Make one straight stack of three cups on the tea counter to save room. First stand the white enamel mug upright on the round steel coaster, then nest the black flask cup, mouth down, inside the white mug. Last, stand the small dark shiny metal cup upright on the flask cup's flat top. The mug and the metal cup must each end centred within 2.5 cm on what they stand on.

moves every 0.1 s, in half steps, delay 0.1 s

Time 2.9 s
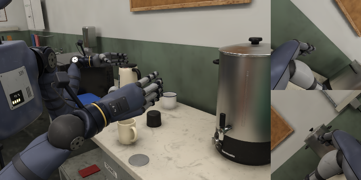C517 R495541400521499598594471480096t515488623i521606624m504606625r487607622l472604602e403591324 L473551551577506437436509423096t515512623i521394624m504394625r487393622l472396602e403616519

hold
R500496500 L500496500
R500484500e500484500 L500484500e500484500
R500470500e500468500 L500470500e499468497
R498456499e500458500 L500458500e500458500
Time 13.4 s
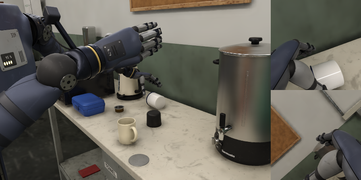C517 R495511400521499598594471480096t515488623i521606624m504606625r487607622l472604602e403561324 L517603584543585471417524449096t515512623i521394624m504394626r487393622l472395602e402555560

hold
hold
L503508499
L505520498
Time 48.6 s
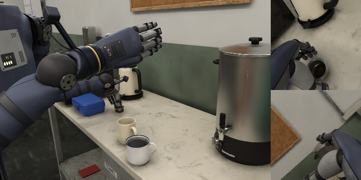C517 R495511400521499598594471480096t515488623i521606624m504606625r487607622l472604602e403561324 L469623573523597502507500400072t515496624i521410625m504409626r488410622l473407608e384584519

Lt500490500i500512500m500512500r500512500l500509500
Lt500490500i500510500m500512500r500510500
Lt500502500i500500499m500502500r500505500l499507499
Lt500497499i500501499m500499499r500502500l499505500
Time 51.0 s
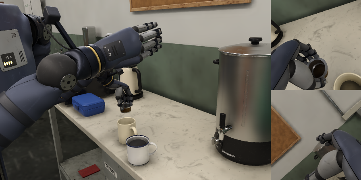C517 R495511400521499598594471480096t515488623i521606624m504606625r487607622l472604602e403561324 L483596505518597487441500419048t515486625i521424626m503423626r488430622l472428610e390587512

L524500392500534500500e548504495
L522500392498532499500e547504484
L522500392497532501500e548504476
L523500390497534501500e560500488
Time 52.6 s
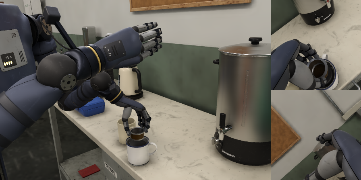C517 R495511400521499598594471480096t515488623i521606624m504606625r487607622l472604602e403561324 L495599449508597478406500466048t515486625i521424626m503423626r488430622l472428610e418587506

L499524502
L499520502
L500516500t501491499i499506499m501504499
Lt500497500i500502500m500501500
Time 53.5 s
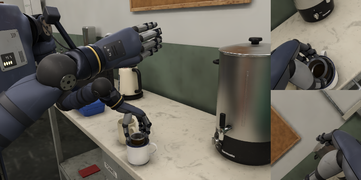C517 R495511400521499598594471480096t515488623i521606624m504606625r487607622l472604602e403561324 L495605449507597478406500466053t515488625i521421626m504420625r488427622l472425610e416587507

Lr500484500
Lt500505500
hold
hold
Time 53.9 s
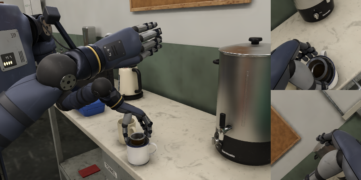C517 R495511400521499598594471480096t515488623i521606624m504606625r487607622l472604602e403561324 L495605449507597478406500466070t515496625i521411626m504411626r488412622l472409609e416587507

L500498500
L500494500
hold
hold
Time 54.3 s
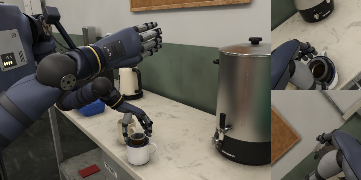C517 R495511400521499598594471480096t515488623i521606624m504606625r487607622l472604602e403561324 L495604449508597478406500466071t515497625i521410626m504410625r488410622l472408608e416587507

hold
L499490502
L499478502
L498458499
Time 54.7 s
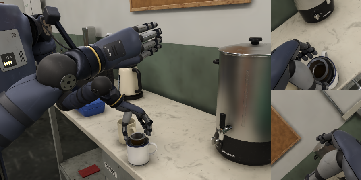C517 R495511400521499598594471480096t515488623i521606624m504606625r487607622l472604602e403561324 L495603449507597478406500466071t515497625i521410626m504410625r488410622l472408608e416587507

L497440501t500505500i500495500m500495500r500494500l500496498e528494491
L491422505t500508500i500491500m500491500r500491500l500493497e534492489
L483414508e536492483
L479422508e534494482
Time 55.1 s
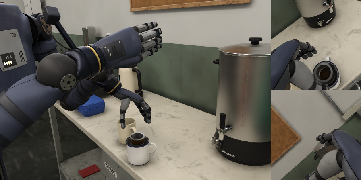C517 R495511400521499598594471480096t515488623i521606624m504606625r487607622l472604602e403561324 L494591450508597478406500466080t515501625i521405626m503406626r487405622l472405607e421586505

L480434511
L485454509
L491472505
L495488502
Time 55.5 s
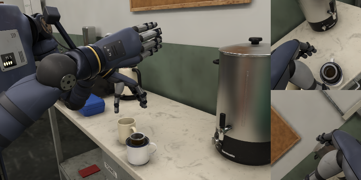C517 R495511400521499598594471480096t515488623i521606624m504606625r487607622l472604602e403561324 L489576452508597478406500466088t515505625i521401626m503401625r487401622l472401605e427585502

hold
hold
hold
hold
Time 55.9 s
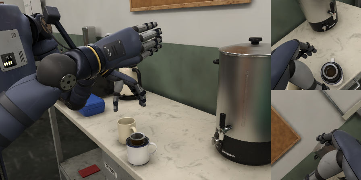C517 R495511400521499598594471480096t515488623i521606624m504606625r487607622l472604602e403561324 L489575452508597478406500466088t515505625i521401626m503401625r487401622l472401605e428585501

hold
hold
hold
hold
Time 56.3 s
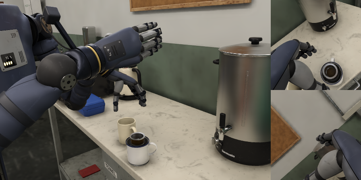C517 R495511400521499598594471480096t515488623i521606624m504606625r487607622l472604602e403561324 L489576452507597478406500466088t515505625i521401626m503401625r487401622l472401605e428585501

done
